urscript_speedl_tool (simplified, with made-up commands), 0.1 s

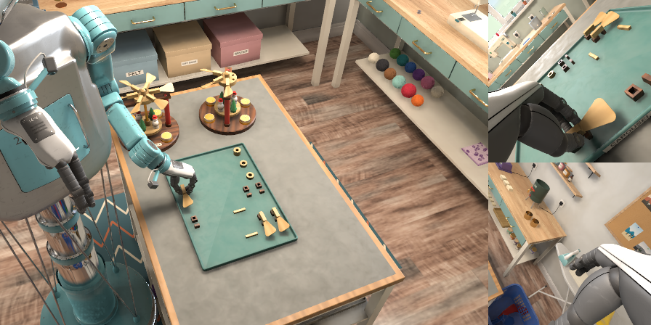R -266 593 500, 0 100 0, 71 0 -71, 96, tips 15 -12 123, 21 106 124, 4 106 125. L -144 1168 965, 0 100 0, -93 0 -38, 8, tips 15 -35 125, 25 -58 126, 6 -59 125. Base. Camera 1208, 3 73 68, 100 -4 0

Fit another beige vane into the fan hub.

right: speedl(in_tool([0.000, 0.000, 0.000, 0.00, 0.00, 0.00]), a=5)
right: rq_move(0)
right: set_thumb([0.000, 0.000, 0.000])
right: set_index([0.000, 0.000, 0.000])
right: set_middle([0.000, 0.000, 0.000])
left: speedl(in_tool([-0.034, -0.030, -0.137, 0.00, 0.00, -0.04]), a=5)
left: rq_move(255)
left: set_thumb([0.000, 0.000, 0.000])
left: set_index([0.000, 0.000, 0.000])
left: set_middle([0.000, 0.000, 0.000])
set_base([0.000, 0.000, 0.00])
